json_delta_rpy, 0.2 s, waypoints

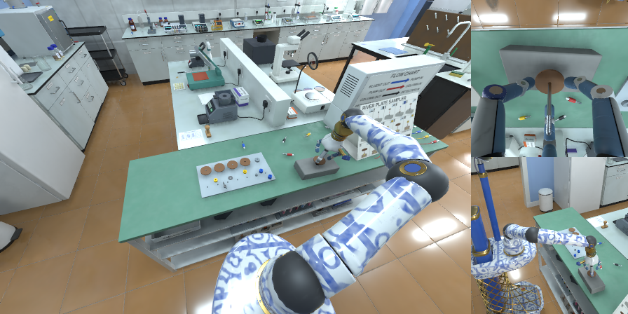R 546 -339 109, 15 1 -99, 33 94 6, 55, tips 0 -35 147, 31 18 147, -31 18 147. Base. Camera 19 143 731, 67 -7 -74, -10 -99 0

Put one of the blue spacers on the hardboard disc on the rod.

{"arm": {"position": {"x": 1.0, "y": 9.9, "z": 70.0}, "rotation": {"roll": 0.4, "pitch": 0.4, "yaw": 0.1}, "grip": 0.14, "thumb": {"thumb_x": 0.0, "thumb_y": 14.8, "thumb_z": -2.1}, "index": {"index_x": -14.4, "index_y": -8.4, "index_z": -2.6}, "middle": {"middle_x": 14.6, "middle_y": -8.4, "middle_z": -2.5}}, "base": {"forward": 0.0, "left": 0.2, "turn_left": 0.0}}
